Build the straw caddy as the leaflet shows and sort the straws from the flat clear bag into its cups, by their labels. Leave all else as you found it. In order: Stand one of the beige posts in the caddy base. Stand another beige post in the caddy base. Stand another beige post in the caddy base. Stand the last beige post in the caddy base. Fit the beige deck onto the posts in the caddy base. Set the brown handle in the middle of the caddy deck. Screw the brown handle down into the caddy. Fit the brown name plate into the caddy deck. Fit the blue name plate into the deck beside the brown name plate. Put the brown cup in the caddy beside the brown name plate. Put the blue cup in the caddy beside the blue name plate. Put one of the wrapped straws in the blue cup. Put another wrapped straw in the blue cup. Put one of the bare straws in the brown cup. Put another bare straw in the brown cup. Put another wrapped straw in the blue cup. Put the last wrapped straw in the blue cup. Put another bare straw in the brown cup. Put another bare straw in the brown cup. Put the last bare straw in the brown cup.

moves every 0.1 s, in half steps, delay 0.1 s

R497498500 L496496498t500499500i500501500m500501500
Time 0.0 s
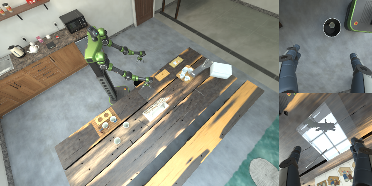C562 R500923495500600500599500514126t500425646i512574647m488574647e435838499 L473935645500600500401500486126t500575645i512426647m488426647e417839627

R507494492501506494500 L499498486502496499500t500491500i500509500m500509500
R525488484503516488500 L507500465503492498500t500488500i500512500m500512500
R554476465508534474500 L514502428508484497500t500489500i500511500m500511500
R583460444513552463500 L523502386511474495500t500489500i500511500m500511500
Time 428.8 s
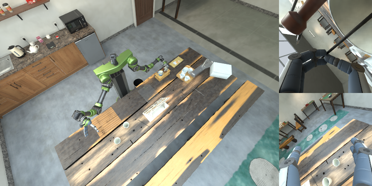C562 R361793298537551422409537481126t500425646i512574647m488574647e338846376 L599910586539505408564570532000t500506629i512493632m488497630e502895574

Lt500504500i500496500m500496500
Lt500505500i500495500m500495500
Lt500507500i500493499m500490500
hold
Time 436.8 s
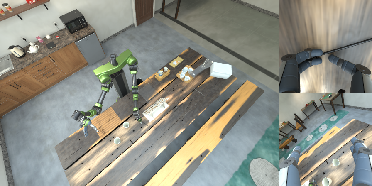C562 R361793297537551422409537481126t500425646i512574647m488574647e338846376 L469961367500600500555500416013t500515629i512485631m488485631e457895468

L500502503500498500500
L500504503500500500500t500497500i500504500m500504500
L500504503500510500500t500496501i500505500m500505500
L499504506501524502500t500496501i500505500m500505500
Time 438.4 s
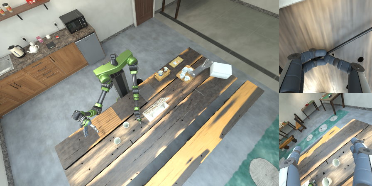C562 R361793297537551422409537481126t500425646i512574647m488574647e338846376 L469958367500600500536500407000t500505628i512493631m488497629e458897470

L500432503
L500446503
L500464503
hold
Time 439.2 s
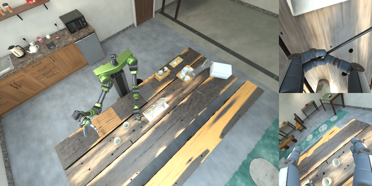C562 R361793297537551422409537481126t500425646i512574647m488574647e338846376 L469946367500600500536500407000t500506628i512493632m488497630e458897470

L520466456496502491500
L539430417490504483500
L557402391486506478500
L579374381480502480500
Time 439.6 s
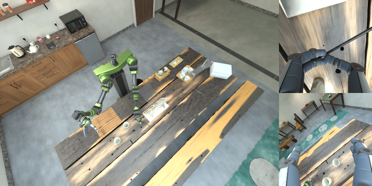C562 R361793297537551422409537481126t500425646i512574647m488574647e338846376 L473940358505600497534496406000t500506628i512493632m488497630e459892465

L601362391477496485500
L632366423471482501500
L661376459469468518500
L683398503464456536500
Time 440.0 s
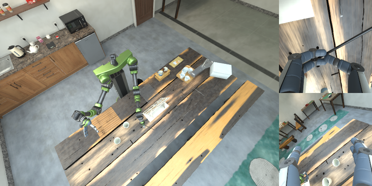C562 R361793297537551422409537481126t500425646i512574647m488574647e338847376 L486922342512598487535484408000t500506628i512493632m488497630e464875452

L694414539463450547500
L693430574461448556500
L686436602461450558500
L676438622463452557500
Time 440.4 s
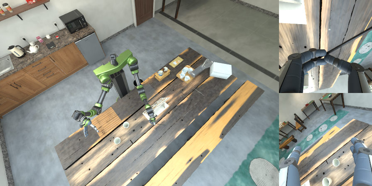C562 R361793297537551422409537481126t500425646i512574647m488574647e338846376 L520906346493594466565479427000t500506628i512493632m488497630e480875456

L665438634465456553500
L655436644468462548500
L650436651471466541500
L648438652476468535500
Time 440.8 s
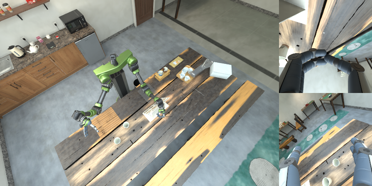C562 R361793298537551422409537481126t500425646i512574647m488574647e338846376 L543897363479582448584488447000t500506628i512493632m488497630e496883470

L650440651481470529500
L653444645486470525500
L658448642490470520500
L662456640495470516500
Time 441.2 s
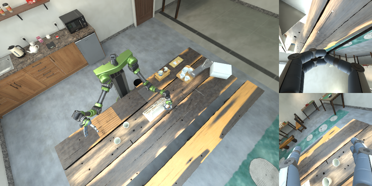C562 R361793297537551422409537481126t500425646i512574647m488574647e338846376 L570886389476570433594500465000t500506628i512493632m488497630e508886482

L661464642498468514500
L656472649496466515500
L647480657493464515500
L632484671489462518500
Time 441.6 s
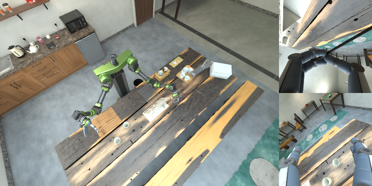C562 R361793297537551422409537481126t500425646i512574647m488574647e338846376 L596880411482567428598508482000t500506628i512493632m488497630e521880492

L617488684485460521500
L594488696478460524500
L574490706473460524500
L549486712471464524500
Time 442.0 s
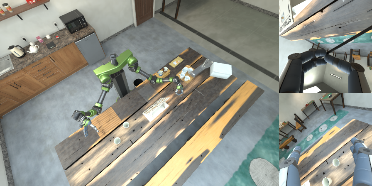C562 R361793297537551422409537481126t500425646i512574647m488574647e338846376 L616878440491558419598519503000t500506629i512493632m488497630e528879506

L531480715471466524500
L512476717469470522500
L499472716471472521500
L489470716474476519500
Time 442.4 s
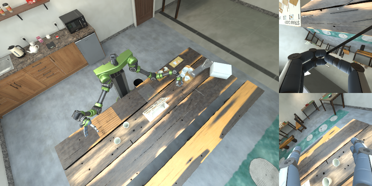C562 R361793298537551422409537481126t500425646i512574647m488574647e338846376 L621875469500545411594531516000t500506629i512493632m488497630e528884524

L484470715479478518500
L479470716483480517500
L477474715486482518500
L472482716489480518500
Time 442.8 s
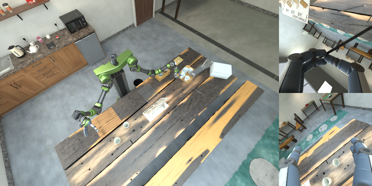C562 R361793298537551422409537481126t500425646i512574647m488574647e338846376 L620870508509533406586545524000t500506629i512493632m488497630e526887542

L465492716488478521500
L453502713487474522500
L440512710482472523500
L424522702478468524500
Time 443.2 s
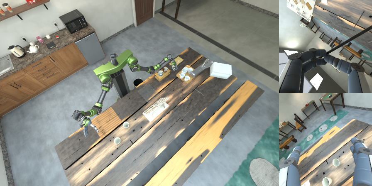C562 R361793298537551422409537481126t500425646i512574647m488574647e338846376 L615869542518528406577556531000t500506629i512493632m488497630e523885559

L415528691473466524500
L411530669472466523500
L415530641474470519500
L431524602481478514500
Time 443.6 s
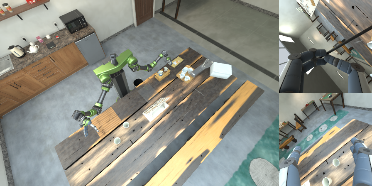C562 R361793298537551422409537481126t500425646i512574647m488574647e338846376 L604872570531519407564569535000t500506629i512493632m488497630e512889572

L451516568485484511500
L470508537
L486504518
hold
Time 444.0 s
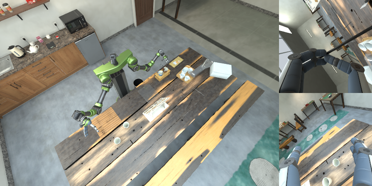C562 R361793298537551422409537481126t500425646i512574647m488574647e338846376 L595875583540513409555576535000t500506629i512493632m488497630e505892576

hold
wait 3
L497500500
hold
hold
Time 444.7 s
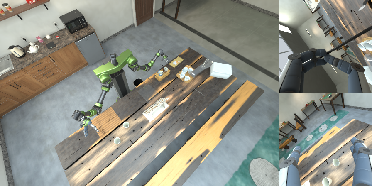C562 R361793298537551422409537481126t500425646i512574647m488574647e338846376 L594875584540512409555576535000t500506629i512493632m488497630e505892577

hold
hold
L498516504
L499534506499498498500
L496564508
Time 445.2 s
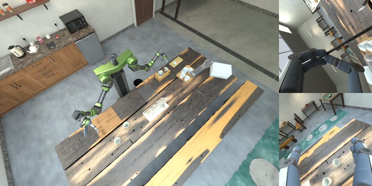C562 R361793298537551422409537481126t500425646i512574647m488574647e338846376 L594876584540512409555576535000t500506629i512493632m488497630e504892577

L495586511
L494604512
L494612512
L494600509500500500500
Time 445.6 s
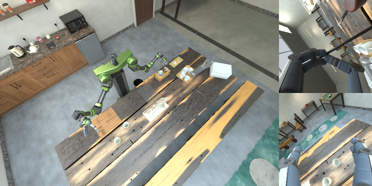C562 R361793298537551422409537481126t500425646i512574647m488574647e338846376 L594888585541512409555576534000t500506629i512493632m488497630e501895575

L496584508
L496558505
L496538505
L497520502t500501499i500501498m500498500
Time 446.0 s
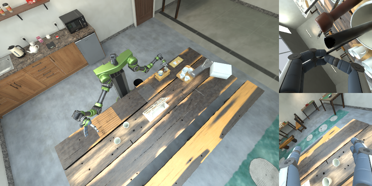C562 R361793298537551422409537481126t500425646i512574647m488574647e338846376 L593903586540511409555576534000t500506629i512493632m488497630e499898573

Lt500506501i500496499m500492501
Lt500510501i500492499m500489501
Lt500509501i500492500m500490501
hold
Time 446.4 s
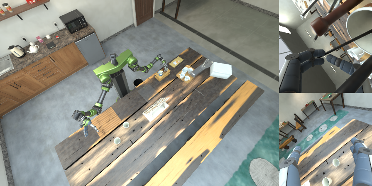C562 R361793298537551422409537481126t500425646i512574647m488574647e338846376 L593905586541512409555576534007t500513629i512489630m488489630e499898573

hold
hold
hold
hold
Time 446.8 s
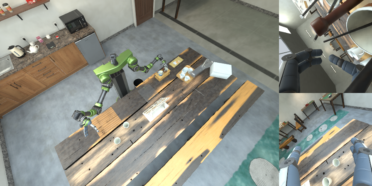C562 R361793298537551422409537481126t500425646i512574647m488574647e338846376 L593905586541512409555576535014t500516629i512485631m488485631e499898573

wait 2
L498482504
L498462507503502500500
L498430504510506503500
L502412493522514506500
L521416450539526513500
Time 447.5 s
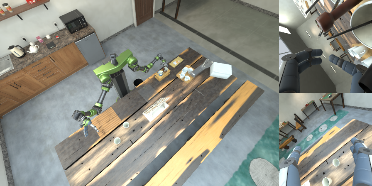C562 R361793298537551422409537481126t500425646i512574647m488574647e338846376 L593902587540512409555576535015t500516629i512485631m488485631e500897574

L540436402553538518500
L555466358557542520500
L560490337554540520500
L558508329551536519500
